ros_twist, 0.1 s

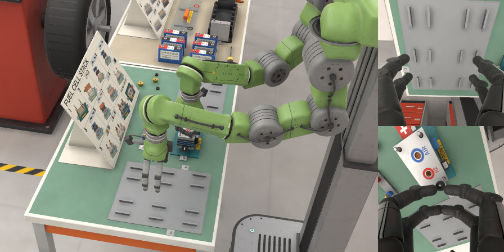R 441 56 105, 0 0 -100, -90 44 0, 9, tips 18 -13 131, 18 12 131, -18 6 130, -18 -5 130. L 507 272 121, 1 0 -100, 0 -100 0, 104, tips 18 60 147, 18 -60 147, -18 -60 147, -18 60 146. Base. Camera 298 1325 1296, 8 -73 -67, -99 -15 5

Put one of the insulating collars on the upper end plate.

right_twist: {linear: {x: -0.004, y: 0.013, z: 0.003}, angular: {x: 0.00, y: 0.00, z: 0.00}}
right_gripper: {position: 0.000}
right_thumb: {thumb_x: 0.000, thumb_y: 0.000, thumb_z: 0.000}
right_index: {index_x: 0.000, index_y: 0.000, index_z: 0.000}
right_middle: {middle_x: 0.000, middle_y: 0.000, middle_z: 0.000}
right_ring: {ring_x: 0.000, ring_y: 0.000, ring_z: 0.000}
left_twist: {linear: {x: 0.000, y: 0.000, z: 0.000}, angular: {x: 0.00, y: 0.00, z: 0.00}}
left_gripper: {position: 0.104}
left_thumb: {thumb_x: 0.000, thumb_y: 0.000, thumb_z: 0.000}
left_index: {index_x: 0.000, index_y: 0.000, index_z: 0.000}
left_middle: {middle_x: 0.000, middle_y: 0.000, middle_z: 0.000}
left_ring: {ring_x: 0.000, ring_y: 0.000, ring_z: 0.000}
cmd_vel: {linear: {x: 0.000, y: 0.000}, angular: {z: 0.00}}
